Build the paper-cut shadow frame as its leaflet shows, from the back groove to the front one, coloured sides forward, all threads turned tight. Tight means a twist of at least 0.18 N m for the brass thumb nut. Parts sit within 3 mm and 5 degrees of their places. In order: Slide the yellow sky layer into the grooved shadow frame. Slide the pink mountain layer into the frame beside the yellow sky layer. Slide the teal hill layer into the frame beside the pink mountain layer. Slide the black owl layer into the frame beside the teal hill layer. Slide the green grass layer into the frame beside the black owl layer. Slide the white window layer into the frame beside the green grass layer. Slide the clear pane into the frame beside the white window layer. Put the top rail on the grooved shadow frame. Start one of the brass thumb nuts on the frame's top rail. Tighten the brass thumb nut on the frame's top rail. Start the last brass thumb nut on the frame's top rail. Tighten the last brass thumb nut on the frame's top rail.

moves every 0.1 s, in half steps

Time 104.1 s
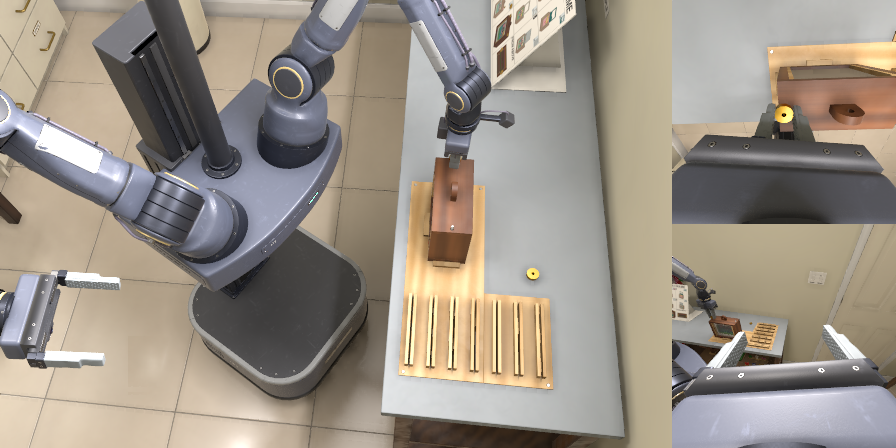C561 R409714333598521501504484401110e349697411 L547803458500600500477500403024e510686494

L500500500500566500500
L500500500500526500500
hold
hold
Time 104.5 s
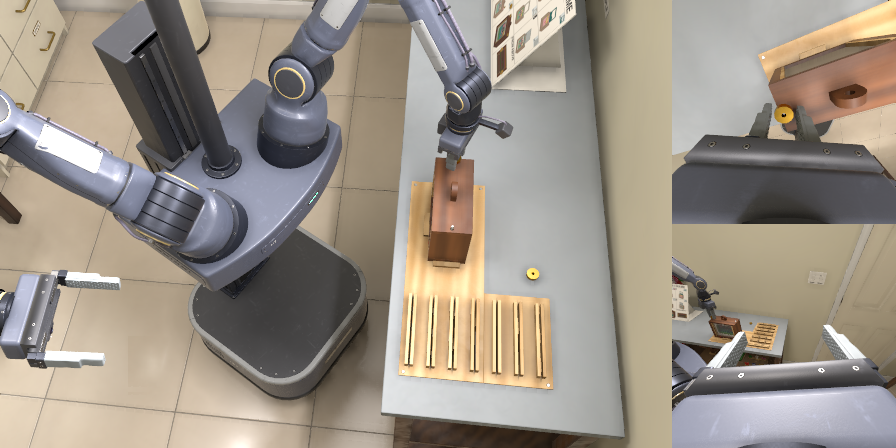C561 R409714333598521501504484401110e349697411 L547803457500600500449500414034e510687495

hold
L499498502500492500500
L499498502500456500500
L498500503500416500500
